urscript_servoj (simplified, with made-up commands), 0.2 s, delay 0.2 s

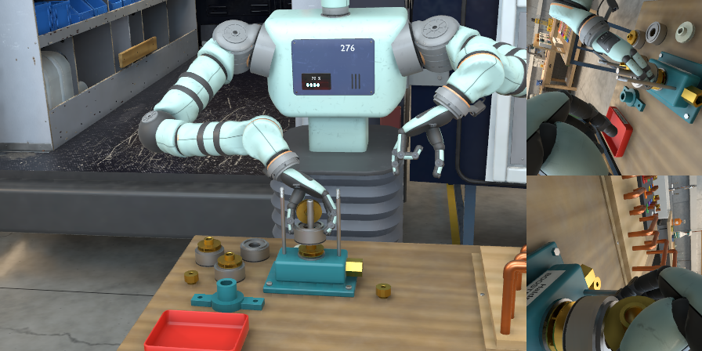R joints 55 36 -55 104 66 -60 -12, 503 -3 108, 54 2 -84, 1 100 3, 53, tips 13 5 104, 17 71 105, 4 70 106. L joints 59 62 -38 97 121 -77 -41, 533 190 238, 42 -4 -91, 8 100 0, 37, tips 13 -5 105, 13 -73 105, 5 -37 62. Torso joints 300. Base. Camera 1831 192 673, -93 -20 -32, -19 98 -4
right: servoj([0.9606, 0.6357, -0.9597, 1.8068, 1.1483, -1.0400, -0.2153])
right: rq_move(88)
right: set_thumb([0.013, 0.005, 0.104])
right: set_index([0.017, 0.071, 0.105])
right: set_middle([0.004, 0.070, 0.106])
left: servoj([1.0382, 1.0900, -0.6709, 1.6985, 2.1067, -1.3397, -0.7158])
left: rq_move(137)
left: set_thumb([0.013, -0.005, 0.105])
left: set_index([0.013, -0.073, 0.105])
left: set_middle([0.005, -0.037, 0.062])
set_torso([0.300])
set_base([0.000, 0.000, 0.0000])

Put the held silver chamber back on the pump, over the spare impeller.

right: servoj([0.9209, 0.6014, -0.9855, 1.7509, 1.0876, -0.9897, -0.2521])
right: rq_move(136)
right: set_thumb([0.014, 0.026, 0.102])
right: set_index([0.017, 0.059, 0.104])
right: set_middle([0.003, 0.066, 0.105])
left: servoj([1.0366, 1.0899, -0.6699, 1.6946, 2.1091, -1.3405, -0.7204])
left: rq_move(136)
left: set_thumb([0.013, -0.004, 0.104])
left: set_index([0.013, -0.074, 0.105])
left: set_middle([0.005, -0.037, 0.061])
set_base([0.000, 0.000, 0.0002])
